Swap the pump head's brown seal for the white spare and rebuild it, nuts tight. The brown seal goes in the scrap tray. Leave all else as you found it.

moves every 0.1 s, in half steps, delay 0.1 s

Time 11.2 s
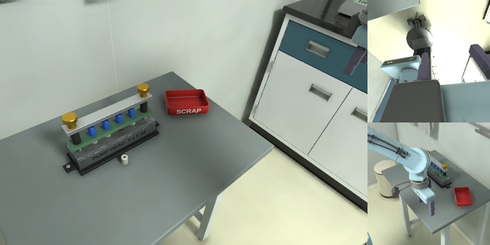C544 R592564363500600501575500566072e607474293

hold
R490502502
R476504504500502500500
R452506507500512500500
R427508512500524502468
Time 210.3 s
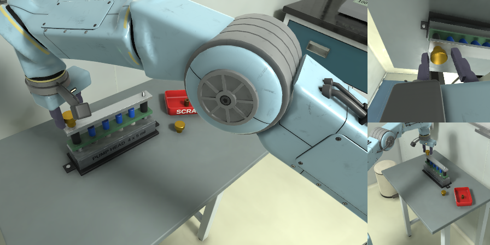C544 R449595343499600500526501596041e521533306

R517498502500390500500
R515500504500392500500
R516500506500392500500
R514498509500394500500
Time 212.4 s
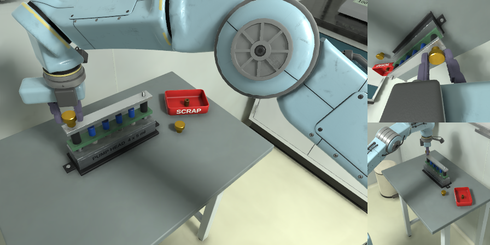C544 R454595348499600500401499490028e527531315

R497500488500594500500e486486466
R495500489500600500500e486490468
R493500489500602500500
R492500492500602500500
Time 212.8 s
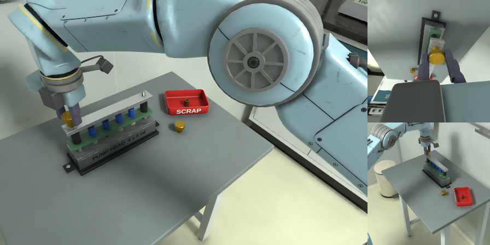C544 R453595346499600500419500559028e524529309

R490500492500606500500
R488500495500606500500
R487500497500606500500
R487500499500606500500
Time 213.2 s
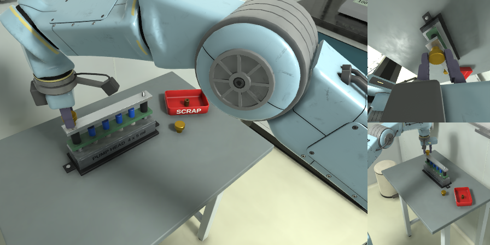C544 R451595344499600500486500599028e521531305

R488500503500608500500
R489500505500610500500
R489500507500612500500
R490500509500612500500
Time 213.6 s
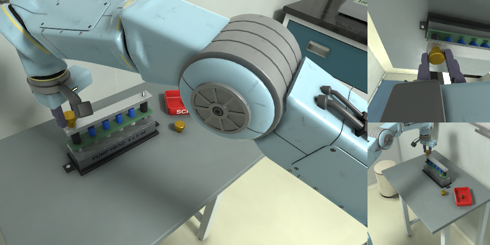C544 R448595345499600500555501584028e519534303

R493500512500610500500
R495500512500610500500
R497500513500608500500
R501500512500608502500
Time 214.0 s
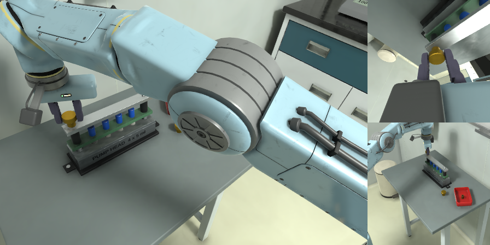C544 R447595348499600500600501505028e516542304

R503500512500606502500
R505500511500604500500
R507500511500606500500
R510500508500606500500
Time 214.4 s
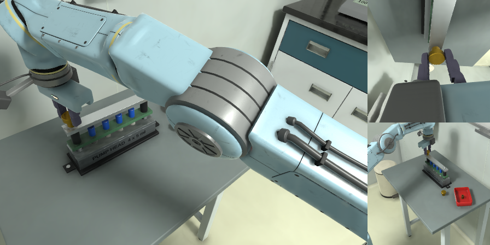C544 R448595350499600500573501432028e515544304

R512500505500606500500
R511500503500604500500
R513500501500606500500
R512500499500604500500
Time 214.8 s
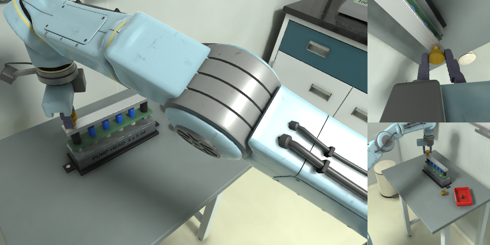C544 R450596351500600500503500400028e515541302

R510500498500592500500
R507500496500572502512
R503500497500542502500
R501500498500514500500
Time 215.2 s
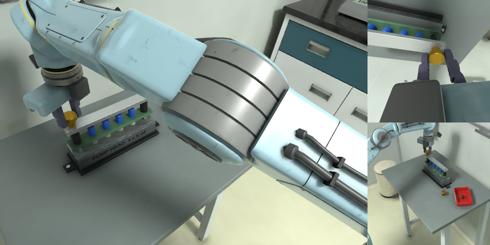C544 R452596351499600500451500413028e514538298

hold
hold
hold
hold
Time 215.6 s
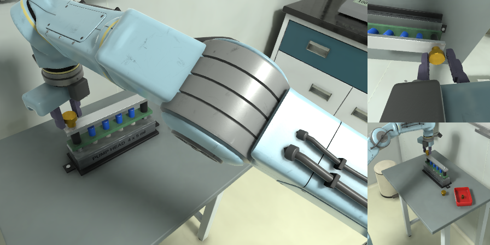C544 R452596351499600500450500413041e514538298

hold
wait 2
R497500505500472500500
R494500508500442500500
R490500509500418500500
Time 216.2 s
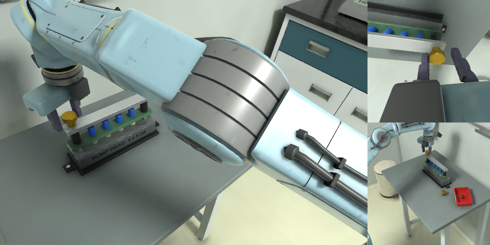C544 R452595352499600500463500407041e515539300

R484500504500400500500
R484500500500394500500
R485500496502394501500
R486500493503394503500
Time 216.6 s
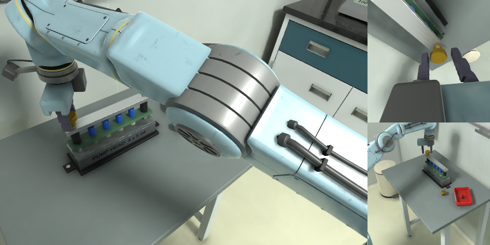C544 R449596352499600500535501406041e516543304

R487498489502396501500
R491500488504396499500
R492502485503394497500
R496500483501396498500
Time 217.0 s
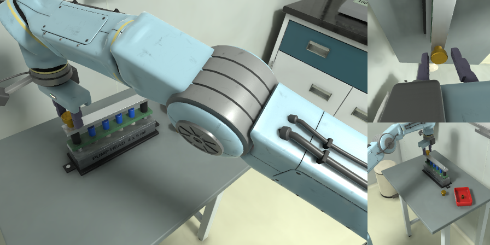C544 R446595350497600501587503451041e516543304

R500502484499398496500
R504500485499396496500
R504500485500394498500
R509498486500390498500
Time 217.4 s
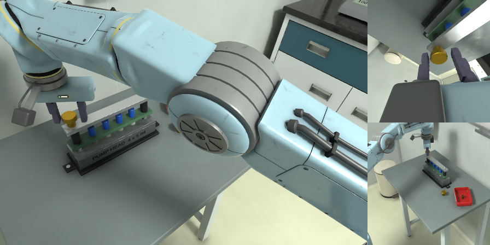C544 R446596346499600500593501536041e516540304

R513500487501388498500
R514500490502390500500
R515500492500390500500
R516500496500390500500
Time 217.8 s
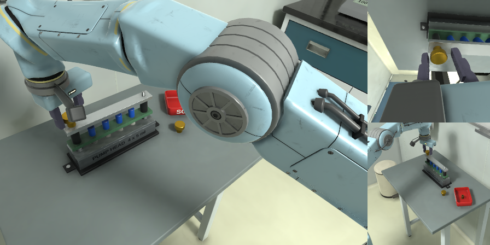C544 R449595344499600500535500594041e519532304

R516500500500392500500
R517498504500394500500
R516498508500394500500
R514500509500394500500
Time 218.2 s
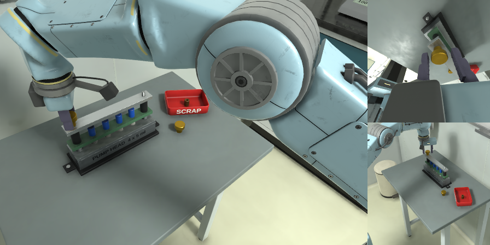C544 R452595344499600500456500590041e524528307

R511502512500396500500
R508500515500398500500
R504500516500402500500
R499500515500404500482
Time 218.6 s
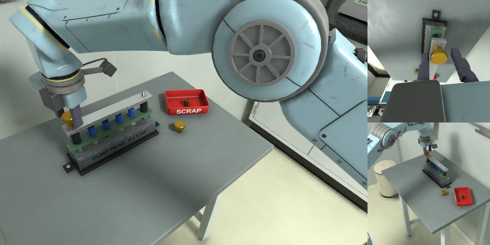C544 R454595346499600500409499541041e526527311

R497500511500412500500
R494500510500426500500
R495500505500452500500
hold
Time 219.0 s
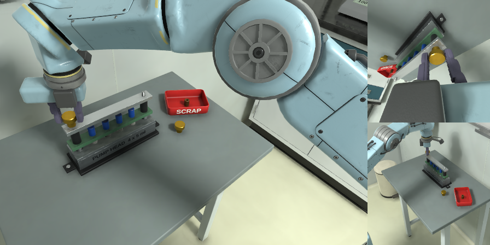C544 R454595349499600500404499473029e527531314

hold
R500500498500528500500
R501500494500558500490
R500500490500580500500
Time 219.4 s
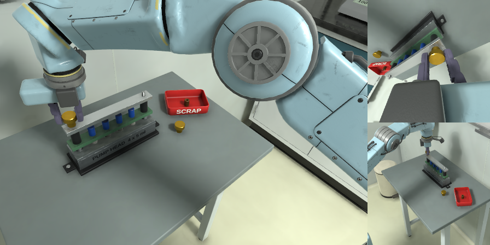C544 R454595348499600500401499483029e526530313

R497500488500596500500
R495500489500602500500
R494500491500600500500
R492500492500602500500
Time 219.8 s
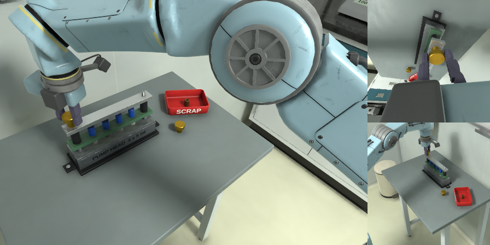C544 R453595346499600500414500551028e524529310

R490500492500604500500
R488500495500604500500
R489500497500604500500
R487500499500606502500
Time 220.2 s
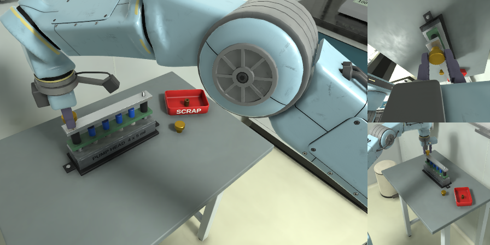C544 R451595344500600500475500597028e521531306

R488500503500610500500
R489500505500612500500
R489500507500610500500
R490500509500612500500
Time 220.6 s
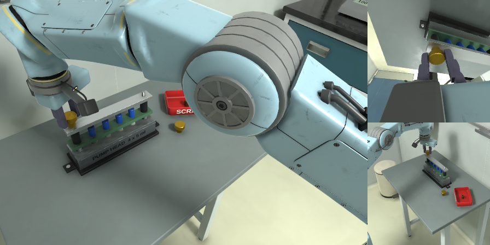C544 R449596345499600500545501589028e519534304

R493500512500614500500
R497500511500610500500
R499500513500606500500
R501500512500606500500
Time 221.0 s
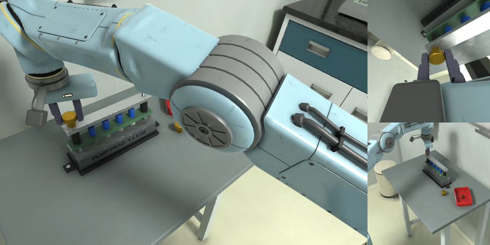C544 R447596347499600500599501516028e516542304

R503500512500608502500
R505500511500606502500
R507500511500606500500
R508500508500606500500
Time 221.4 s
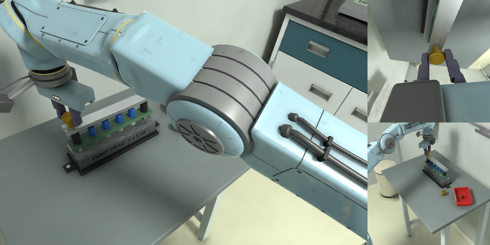C544 R448596350499600500580501440028e516544305

R510500506500606500500
R511500503500606500500
R513500501500606500500
R512500499500604500500e494486475
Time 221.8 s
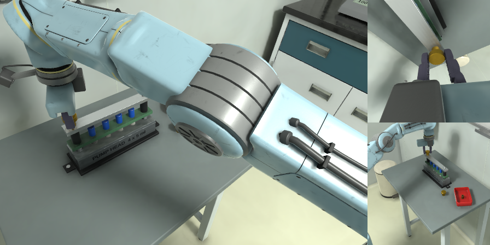C544 R450596351499600500512500401028e515541302

R510500498500592500500
R507500496500574500512
R503500497500542500500
R501500498500514500500
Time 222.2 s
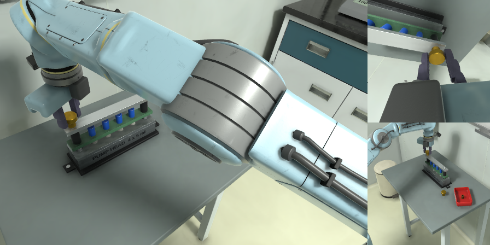C544 R452596351499600500456500410032e514539299

hold
hold
hold
R497500505500472500500
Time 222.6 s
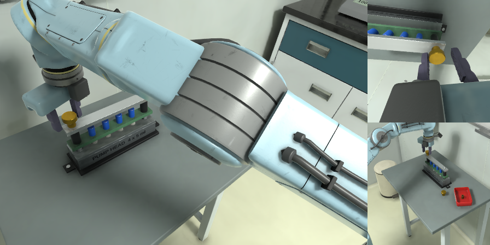C544 R452596351499600500450500414041e514539298

R494500508500444500500
R490502509500420500500
R486500503500404500500
R485500499500398500500
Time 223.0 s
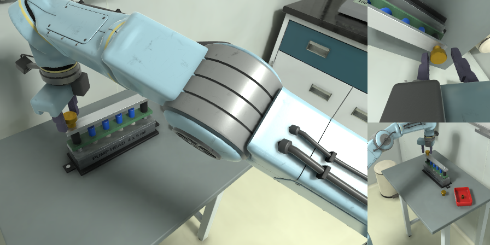C544 R450596352499600500494500400041e515541301

R485500496502394501500
R486500493503394503500
R487498491502396501500
R489500488504396499500
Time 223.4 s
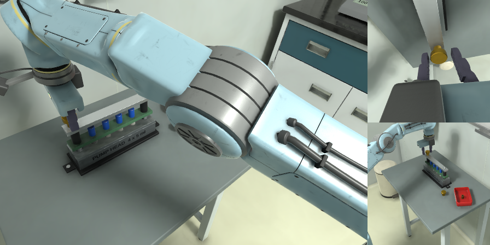C544 R447595351497600501573503432041e516543304

R492502485504396499500
R496498483501396498500
R498500484499396496500
R500502484499396496500
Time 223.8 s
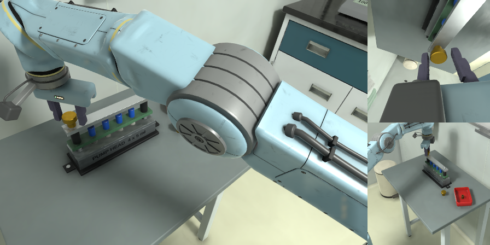C544 R446596348498600500600502505041e516542304

R506500484499396496500
R509498486501394498500
R512502489502396500500
R514500488500396500500
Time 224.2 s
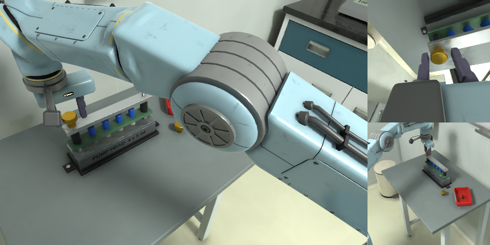C544 R447596345499600500567500574041e517536303

R515498492500396500500
R516500496500394500500
R516500498500396500500
R515500504500396500500
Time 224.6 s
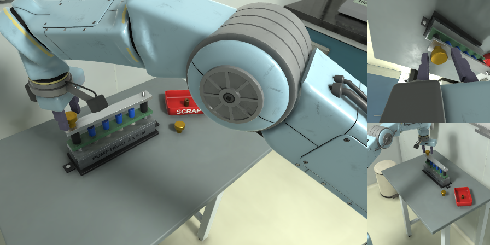C544 R450596343499600500504500600041e520531304

R512500507500400500482
R509500510500412500500
R504500509500432500500
R503500505500464500500
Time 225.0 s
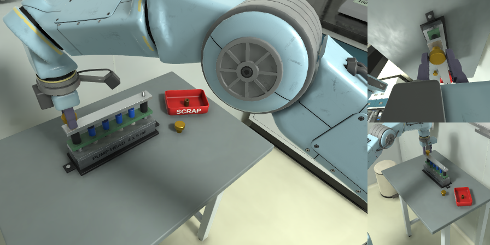C544 R453596345499600500435500576029e524529308

R500500502
hold
hold
R498500499500526500490
R495500497500556500500
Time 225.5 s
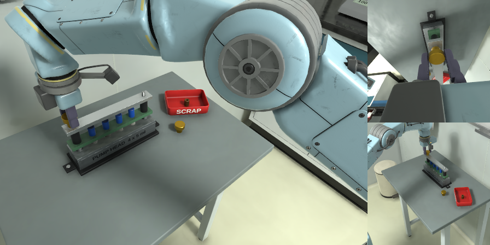C544 R453596345499600500433500574029e524529308

R491500496500580500500
R489500497500596500500
R487500499500604500500
R488500501500604500500
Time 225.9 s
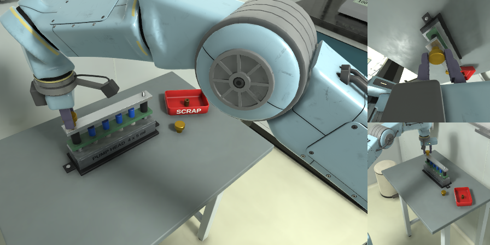C544 R451596344499600500490500599028e521531305

R488500503500604500500
R489500505500606500500
R490500509500606500500
R492500510500604500500
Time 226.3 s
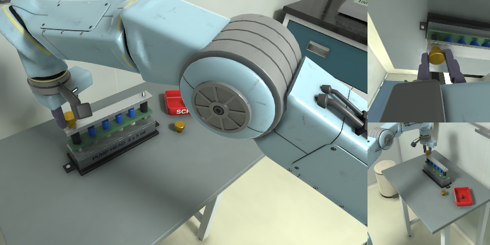C544 R448596345499600500564501577028e517537303

R495500512500604500500
R497500511500602500500
R499500513500602500500
R501500512500604500500
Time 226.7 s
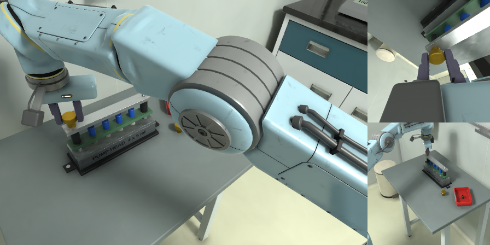C544 R447596348499600500600501510028e516542304

R503500512500606500500
R505500511500606500500
R509500510500604500500
R510500508500604500500
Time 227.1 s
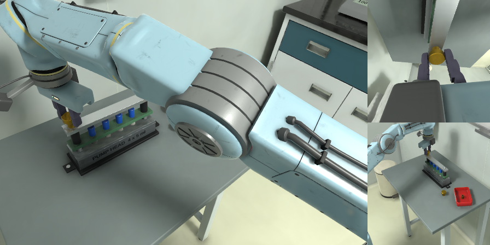C544 R448596350499600500576500435028e515544304

R512500505500604500500
R511500503500604500500
R513500501500602500500
R512500499500600500500
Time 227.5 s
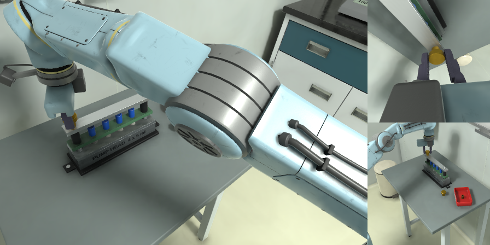C544 R450596351499600500518500402028e515542303

R510500498500586500500
R507500496500568500512
R503500497500538500500
R501500498500512500500
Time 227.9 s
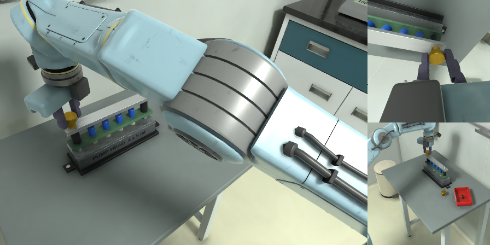C544 R452596351499600500452500412037e515539299

hold
hold
hold
R497500505500472500500
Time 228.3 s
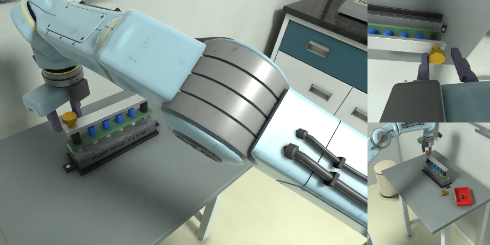C544 R452596351500600500450500413041e514538298

R494500510500444500500
R490500509500420500500
R486500503500404500500
R485500497500398500500
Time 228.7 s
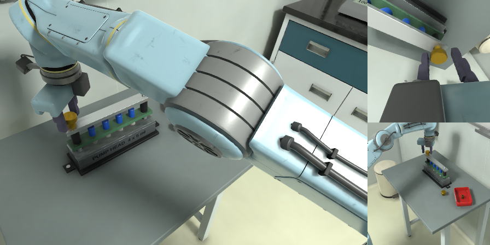C544 R450596352499600500504500400041e515542303

R485500496502396501500
R486500493503396503500
R487498489502396501500
R488500486502396500500
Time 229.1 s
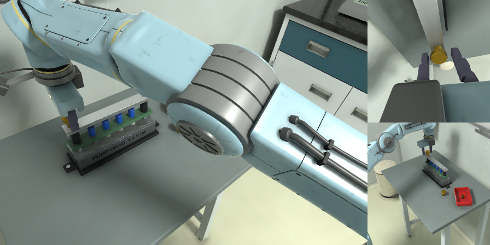C544 R447596351497600501573503432041e516543304

R490502486504396499500
R496502484501396498500
R500500484501396496500
R503500485501396496500
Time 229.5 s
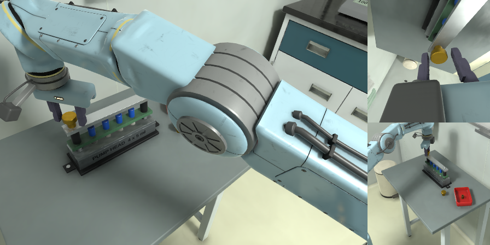C544 R446596348498600501600502504041e516542304

R504498485499396496500
R509500486500396498500
R512502489500396500500e508466490
R514498488500396500500
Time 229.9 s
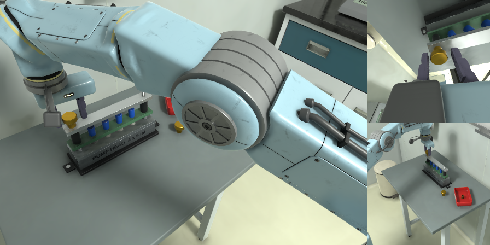C544 R447596345499600500567501574041e517537303

R514500490500396500500
R516500496500396500500
R516500500502396500500
R514500505502396500500
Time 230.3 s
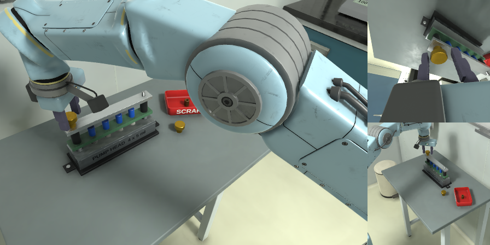C544 R450596343499600500495500600041e521530304

R514498509500398500482
R509500510500414500500
R504500509500434500500
R501500504500462500500
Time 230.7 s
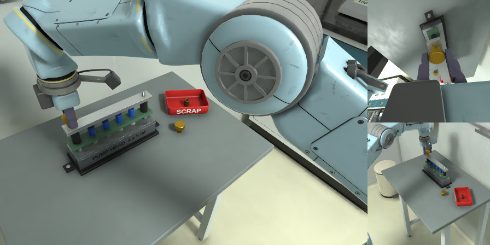C544 R453596345499600500435499576029e523529307

hold
hold
R495502497500526500490
R493502496500556500500
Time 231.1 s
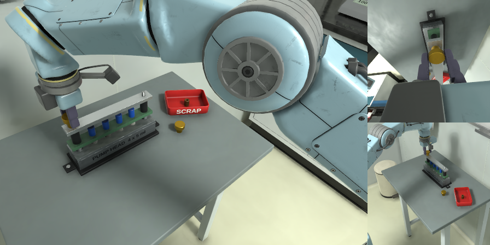C544 R453596345499600500437499577029e523529307

R490502494500580500500
R486502495500598500500
R485502497500604500500
R485502499500606500500
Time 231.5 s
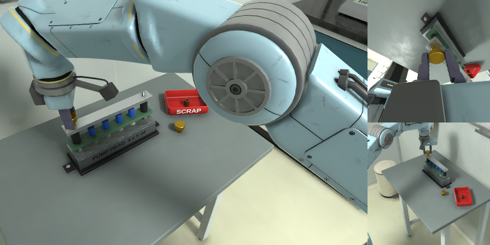C544 R450596344499600500499500600028e520531304

R486502503500608500500
R487502505500608500500
R488502509500608500500
R490502511500606500500
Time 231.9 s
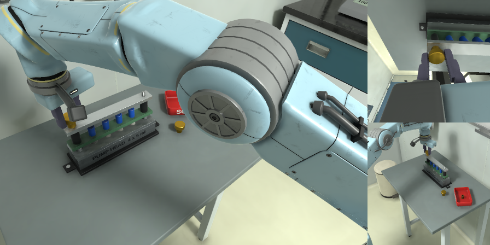C544 R448596345500600500563500578028e518535303

R493502512500606500500
R495502514500608500500
R497502515500608502500
R499500515500606502500
